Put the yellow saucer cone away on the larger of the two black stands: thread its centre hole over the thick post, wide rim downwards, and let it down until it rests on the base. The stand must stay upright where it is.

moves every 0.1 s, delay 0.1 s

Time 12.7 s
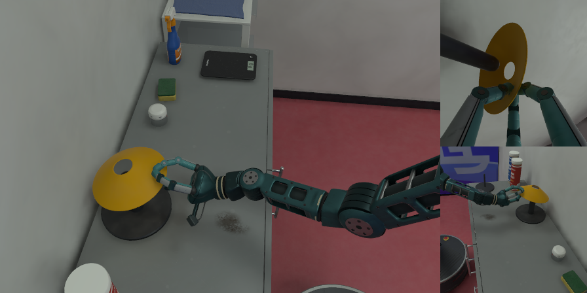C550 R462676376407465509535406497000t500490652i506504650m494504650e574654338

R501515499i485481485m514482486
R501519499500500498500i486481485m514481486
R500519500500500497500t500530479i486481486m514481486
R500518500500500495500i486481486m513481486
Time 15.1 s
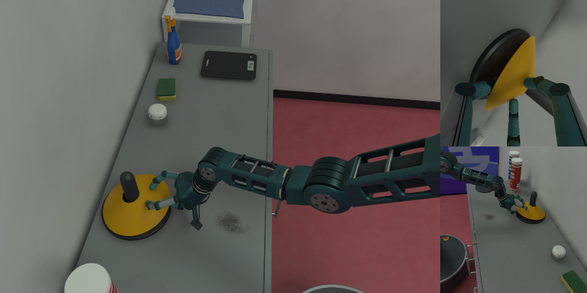C550 R457707376415552509449414505049t500467652i528516652m472516652e553640345

Rt500496500i504502500m496502500
Rt500502500i498499500m501499500
hold
hold
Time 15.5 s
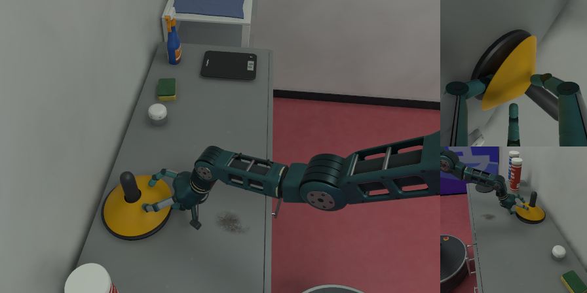C550 R457707376416553509447415505063t500461652i535520652m466520653e552639345

hold
R506501500
R512501499500500499500
R515502498
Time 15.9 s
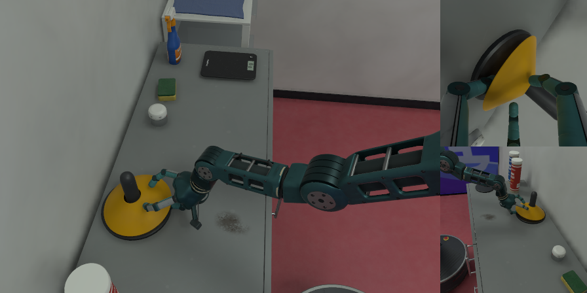C550 R459707376416553509447416505060t500462652i533519652m467519653e555642344

R513501499500500499500
R510503499
R507504500
R507505500
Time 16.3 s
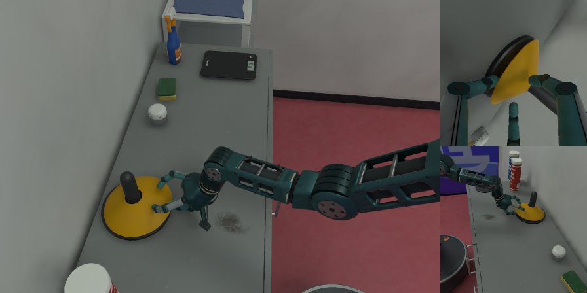C550 R463708376417554509446416505060t500462652i533519652m467519653e559645343

R507503499
R512500498
R518497498t500497500i502501500m498501500
R519490498500500502500
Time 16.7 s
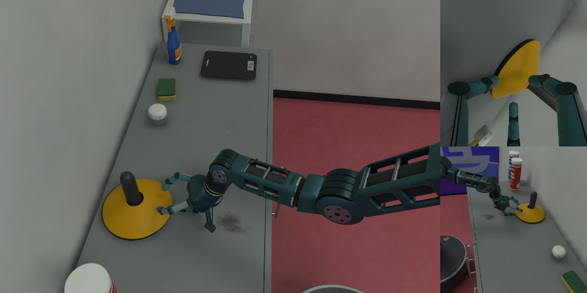C550 R468709375417555509446416505060t500462652i533519652m467519653e565649341

R519482498500500503500i503502500m497502500
R520476498500500504500t500495500i505503500m495503500
R521473498501500505500t500497500i503502500m497502500
R522472498501500505500t500493500i507504500m493504500
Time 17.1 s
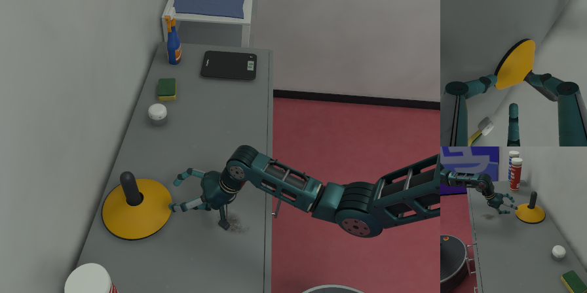C550 R477700374414551509450414505069t500457652i537521652m463521653e576655336

R522471498500500505500t500497500i503501500m497502500
R520473498500499505500t500493500i506504500m494504500
R517477498500499504500t500498500i502501500m498501500
R512483499500500503500t500493500i506504500m494504500
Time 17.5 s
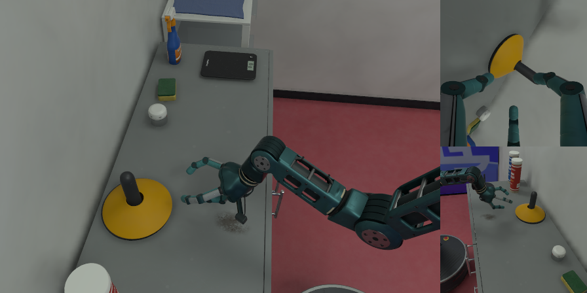C550 R486688373411545509455411504082t500451652i542524652m458524653e585658333

R508489499500500502500t500489500i510506500m490506500
R504495500t500484500i514508500m486508500
R501499500500500501500t500483500i515509500m485509500
Rt500483500i516509500m484509500
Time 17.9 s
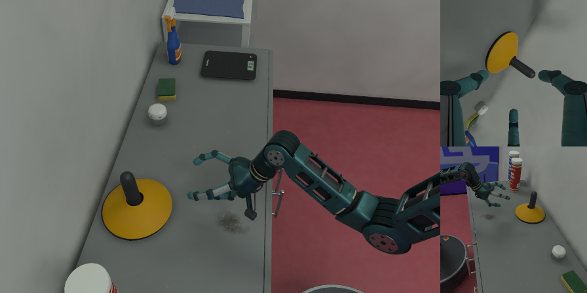C550 R489684373410543509458410504108t500437652i554531652m446531653e587659332

R500500500t500483500i516509500m484509499
Rt500488500i512507500m488507499
hold
Rt500497500
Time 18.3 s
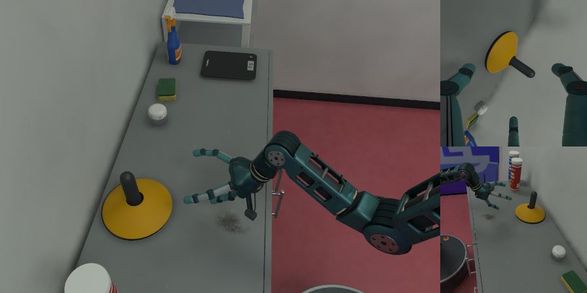C550 R489684373410542509458409504148t500417652i572542652m428542652e587659332

hold
hold
hold
hold
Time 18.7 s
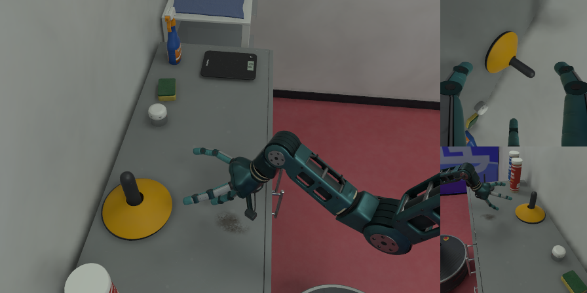C550 R489684373410542509458409504148t500415652i573542653m427542652e587659332

hold
hold
hold
hold
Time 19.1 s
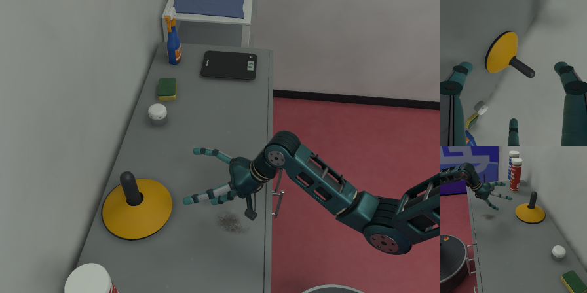C550 R489684373410542509458409504148t500415652i573542653m427542652e587659332

hold
hold
hold
hold
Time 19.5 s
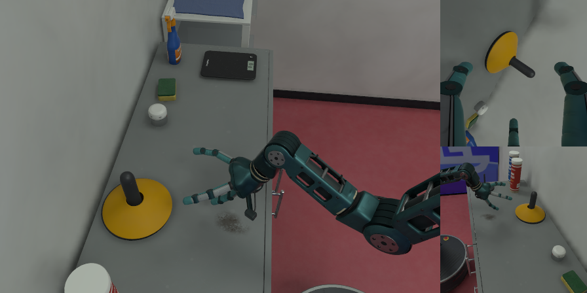C550 R489684373410542509458409504148t500415652i573542653m427542652e587659332

done
